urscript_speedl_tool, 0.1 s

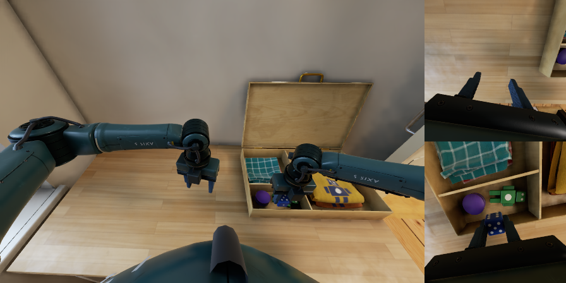R 238 506 266, 0 100 0, 100 0 -2, 33. L -39 441 279, 0 100 0, 97 0 -25, 61. Base. Head 4 42. Camera 1322, 0 67 74, 100 0 0

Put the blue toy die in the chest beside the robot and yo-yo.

speedl(in_tool([0.001, -0.003, 0.046, 0.00, 0.00, 0.00]), a=5) # right
rq_move(189) # right
speedl(in_tool([0.000, 0.000, 0.000, 0.00, 0.00, 0.00]), a=5) # left
rq_move(113) # left
set_base([0.000, 0.000, 0.00])
set_head([0.00, 0.00])
